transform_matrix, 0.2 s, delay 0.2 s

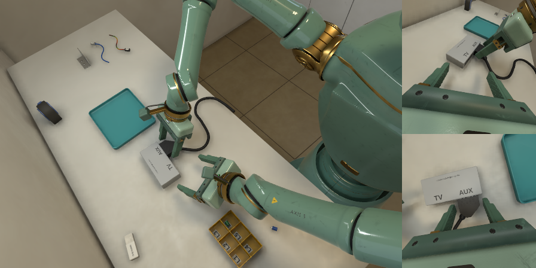R 550 -371 29, 41 -3 -91, -6 -100 1, 62. L 554 -245 49, 26 -83 -50, -95 -31 1, 88. Camera 648 23 695, -24 -46 -85, -78 62 -11
right matrix: 0.909 -0.064 0.411 0.550 -0.055 -0.998 -0.032 -0.371 0.413 0.007 -0.911 0.029; gripper: 0.062
left matrix: 0.161 -0.952 0.262 0.554 -0.471 -0.307 -0.827 -0.245 0.867 0.010 -0.498 0.049; gripper: 0.088

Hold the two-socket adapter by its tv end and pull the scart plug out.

right matrix: 0.907 -0.064 0.415 0.554 -0.056 -0.998 -0.032 -0.371 0.416 0.006 -0.909 0.019
left matrix: 0.160 -0.952 0.261 0.553 -0.471 -0.306 -0.827 -0.245 0.868 0.009 -0.497 0.049
